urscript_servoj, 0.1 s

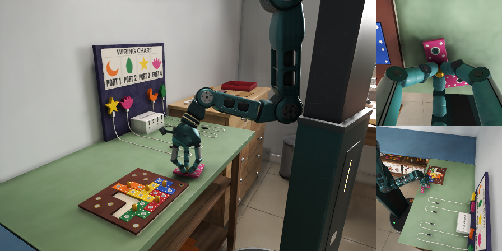R joints -49 -14 119 20 -70 148, 233 228 30, 0 0 -100, -18 -98 0, 6, tips 0 -11 151, 10 6 152, -10 6 152. Torso joints 733. Base. Camera -333 734 444, 70 -64 -33, -67 -74 0
servoj([-0.8489, -0.2492, 2.0762, 0.3553, -1.2244, 2.5862])
rq_move(245)
set_thumb([0.000, -0.011, 0.151])
set_index([0.010, 0.006, 0.152])
set_middle([-0.010, 0.006, 0.152])
set_torso([0.733])
set_base([0.000, 0.000, 0.0000])

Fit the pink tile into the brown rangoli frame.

servoj([-0.8569, -0.2377, 2.1600, 0.3629, -1.2967, 2.5857])
rq_move(202)
set_thumb([0.000, 0.016, 0.133])
set_index([-0.024, -0.013, 0.122])
set_middle([0.024, -0.014, 0.121])
set_base([0.000, 0.000, 0.0002])
